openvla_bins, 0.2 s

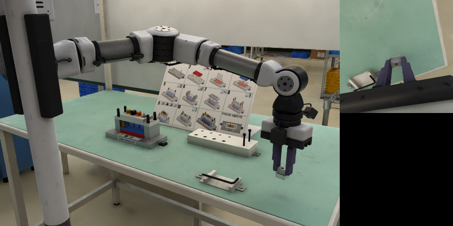R 286 139 814, 3 95 30, 67 20 -71, 23. Base. Camera 452, -2 -95 -30

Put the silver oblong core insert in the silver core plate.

102 102 145 129 152 135 23 128 128 128
